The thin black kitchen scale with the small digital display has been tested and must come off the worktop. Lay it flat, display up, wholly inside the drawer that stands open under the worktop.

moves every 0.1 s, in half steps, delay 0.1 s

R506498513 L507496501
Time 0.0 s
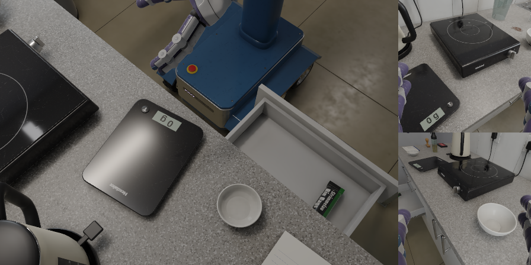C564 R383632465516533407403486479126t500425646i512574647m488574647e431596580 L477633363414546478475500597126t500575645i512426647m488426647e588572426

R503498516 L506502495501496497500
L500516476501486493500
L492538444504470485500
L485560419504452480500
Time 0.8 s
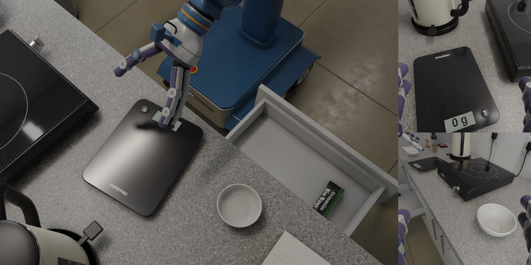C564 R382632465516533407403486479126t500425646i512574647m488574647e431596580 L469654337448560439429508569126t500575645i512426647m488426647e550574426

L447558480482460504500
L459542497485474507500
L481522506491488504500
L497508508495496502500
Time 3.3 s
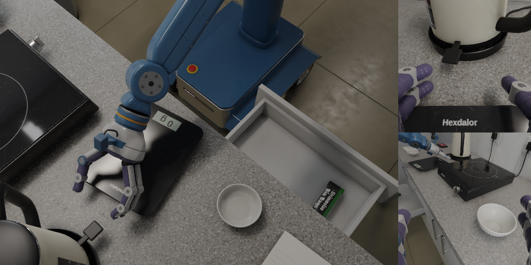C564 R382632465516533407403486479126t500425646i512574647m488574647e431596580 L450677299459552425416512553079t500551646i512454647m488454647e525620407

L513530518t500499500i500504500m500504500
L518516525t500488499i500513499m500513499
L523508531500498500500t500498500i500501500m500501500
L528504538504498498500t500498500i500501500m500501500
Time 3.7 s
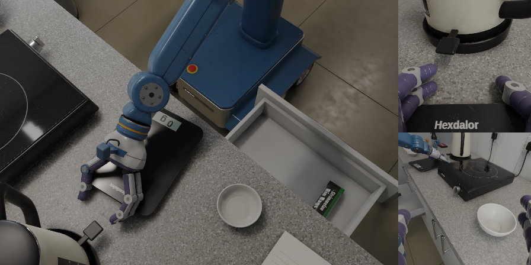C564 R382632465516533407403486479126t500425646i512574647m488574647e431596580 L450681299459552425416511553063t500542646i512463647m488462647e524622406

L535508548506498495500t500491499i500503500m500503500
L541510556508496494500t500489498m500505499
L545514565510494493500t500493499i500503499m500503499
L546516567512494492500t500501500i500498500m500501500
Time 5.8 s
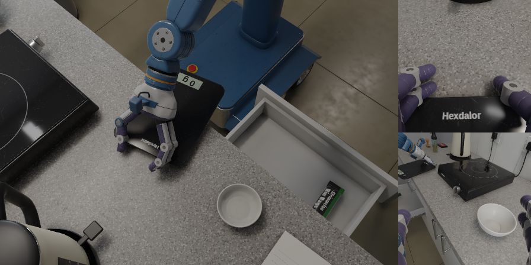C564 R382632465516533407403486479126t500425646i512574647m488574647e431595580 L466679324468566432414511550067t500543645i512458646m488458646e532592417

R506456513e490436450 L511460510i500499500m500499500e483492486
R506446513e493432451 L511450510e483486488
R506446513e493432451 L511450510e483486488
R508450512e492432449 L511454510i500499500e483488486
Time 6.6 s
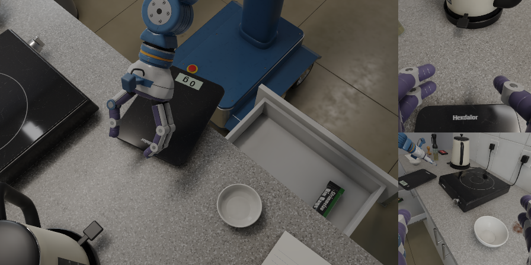C564 R382612465516533407403486479126t500425646i512574647m488574647e432576581 L466660324468566432414511550068t500543645i512457646m488458646e533572417

R506462513e489438448 L512466512e479496483
R506470513e488442449 L512476512e477502482
R506482513e488454449 L511490510e478516481
hold
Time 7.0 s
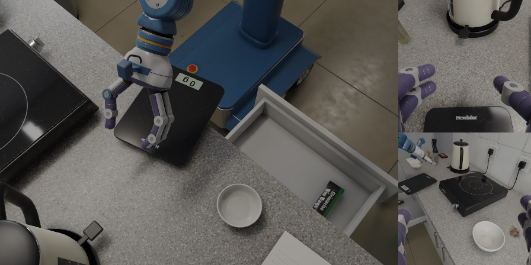C564 R382605465516533407403486478126t500425646i512574647m488574647e431569581 L466652324468566432414511550068t500543645i512457646m488458646e532565416

hold
hold
L512502512
R507498515
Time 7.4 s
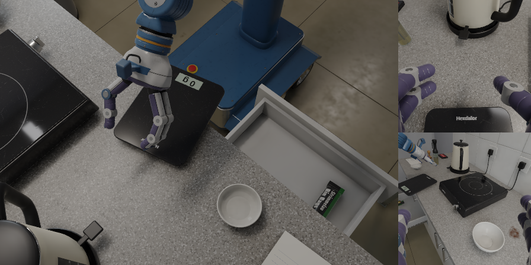C564 R382605465516533407403486478126t500425646i512574647m488574647e431569581 L466652324468566432414511550068t500543645i512457646m488458646e532565416

L516502521496502495500
L521502532490506487500
L525502541486512480500
L530502548484514474500
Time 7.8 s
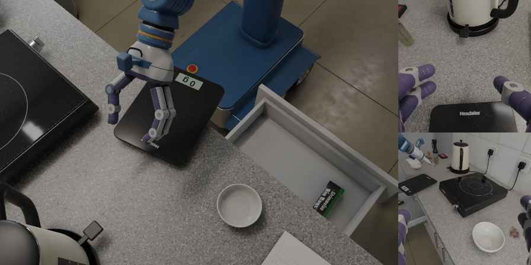C564 R382605465516533407403486478126t500425646i512574647m488574647e431569581 L468652328470565430418521554069t500543645i512457646m488458646e532562419

L534502550481516473500
L534504550481516473500
L531504550482516475500
L531502550482516475500
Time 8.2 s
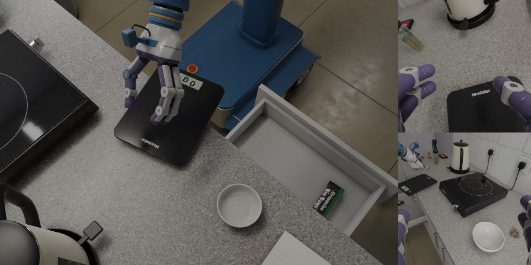C564 R382605465516533407403486478126t500425646i512574647m488574647e431569581 L474652337473560424431543558069t500543645i512457646m488458646e531557426

L531502550480518476500
L531502550479518474500
L532504551479518474500
L531506550481518478500
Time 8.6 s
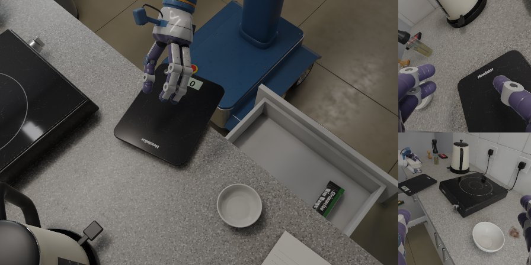C564 R382605465516533407403486478126t500425646i512574647m488574647e431569581 L480653347473553420449563559069t500543645i512457646m488458646e529554433

L531506550479518479500
L531506550479518479500
L532506551479520479500
L532508551479520479500
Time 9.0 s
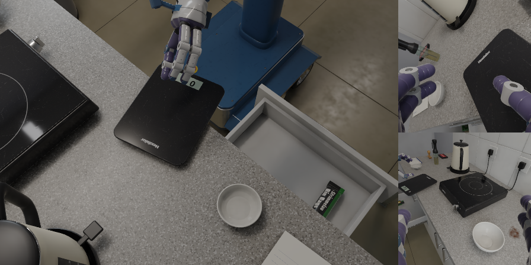C564 R382605465516533407403486478126t500425646i512574647m488574647e431569581 L486654357469545416468578554069t500543645i512457646m488458646e526553438

L532512551478520477500
L529514550478520477500
L529518550479520479500
L527520549480520480500
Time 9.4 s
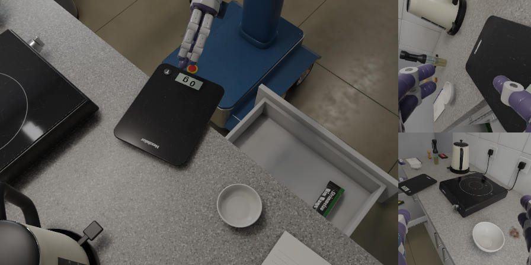C564 R382605465516533407403486478126t500425646i512574647m488574647e431569581 L492657367463537415489589544069t500543645i512457646m488458646e520556442

L526528548479520479500
L522534543480518480500
L515540537483516481500
L510542531484514485500
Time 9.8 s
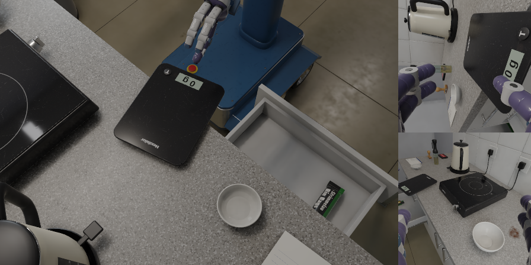C564 R382605465516533407403486479126t500425646i512574647m488574647e431569581 L496664376457531415508595531069t500543645i512457646m488458646e513566439

L506530519490508492500
hold
hold
hold
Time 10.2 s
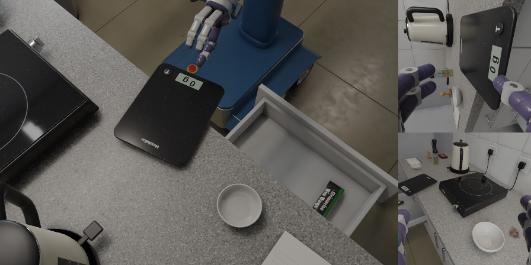C564 R382605465516533407403486478126t500425646i512574647m488574647e431569581 L497668378455529416513596526069t500543645i512457646m488458646e511572436

hold
hold
L500500504
L500502504
hold
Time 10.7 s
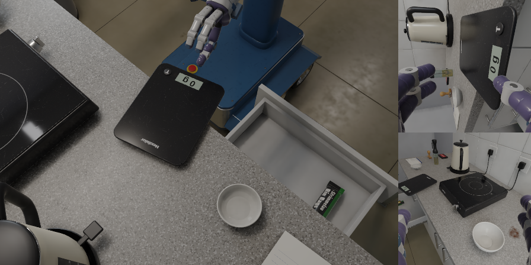C564 R382605465516533407403486478126t500425646i512574647m488574647e431569581 L497668378455529416513596526069t500543645i512457646m488458646e510572436

hold
L506516508498502501500
L511536510495504502500
L509554505493504503500
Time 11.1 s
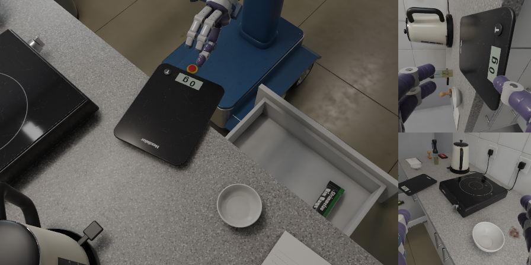C564 R382605465516533407403486478126t500425646i512574647m488574647e431569581 L497670379454528416513596525069t500543645i512457646m488458646e510577431

L500560496492506506500
L487550475492506506500
L476532456491506504500
L470510448
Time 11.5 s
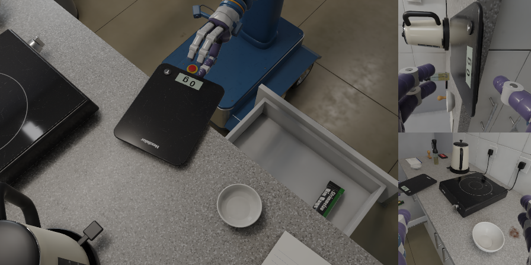C564 R382605465516533407403486479126t500425646i512574647m488574647e431569581 L495681375450521416510598518069t500543645i512457646m488458646e514590417

L471494451496504502500
L475484459499502503500
L481482467
L486482480
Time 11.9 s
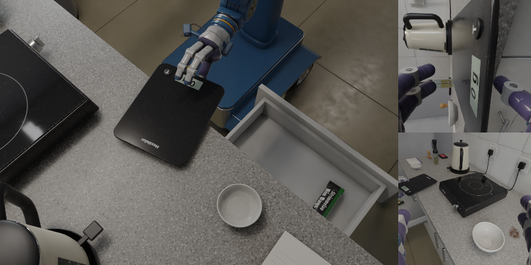C564 R382605465516533407403486478126t500425646i512574647m488574647e431569581 L489681365448518416509598516069t500543645i512457646m488458646e519588413

L492486488
L498490496
hold
hold
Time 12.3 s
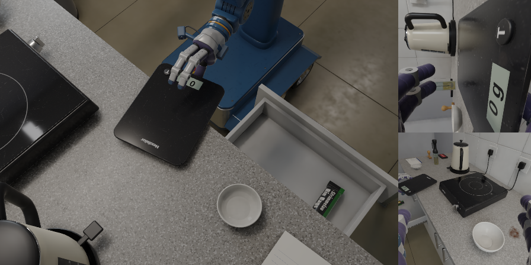C564 R382605465516533407403486478126t500425646i512574647m488574647e431569581 L487678362448518417509598516069t500544645i512457646m488458646e520586413

hold
Lt500501501
hold
L505498502
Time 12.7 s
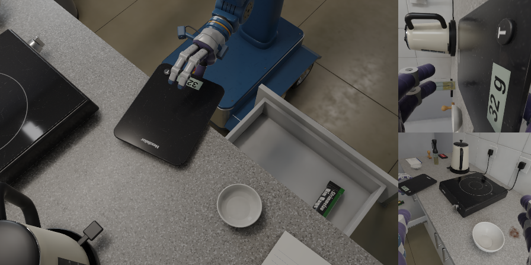C564 R382605465516533407403486478126t500425646i512574647m488574647e431569581 L487678362448518417509598516070t500544645i512457646m488458646e520586413

hold
hold
hold
L503496503503500497500
